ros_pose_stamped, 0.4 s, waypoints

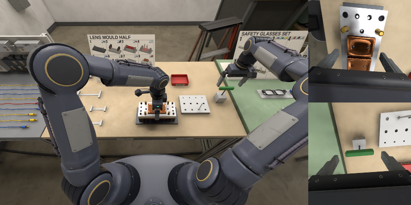R 519 -417 152, 0 0 -100, -1 100 0, 110. L 401 -16 87, 0 0 -100, 100 0 0, 106. Base. Head 0 55. Camera 45 -2 656, 57 0 -82, 0 -100 0
right_pose: {position: {x: 0.5195, y: -0.4169, z: 0.1515}, orientation: {x: 0.004, y: -1.000, z: -0.001, w: 0.001}}
right_gripper: {position: 0.1100}
left_pose: {position: {x: 0.4011, y: -0.0160, z: 0.0872}, orientation: {x: -0.707, y: -0.708, z: 0.000, w: 0.002}}
left_gripper: {position: 0.1060}
base: {forward: 0.0000, left: 0.0000, turn_left: 0.000}
head: {pan: 0.000, tilt: 0.961}

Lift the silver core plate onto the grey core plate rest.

right_pose: {position: {x: 0.5194, y: -0.4169, z: 0.1515}, orientation: {x: 0.004, y: -1.000, z: 0.000, w: 0.000}}
left_pose: {position: {x: 0.4014, y: -0.0157, z: 0.0744}, orientation: {x: -0.707, y: -0.708, z: 0.000, w: 0.002}}
left_gripper: {position: 0.0700}
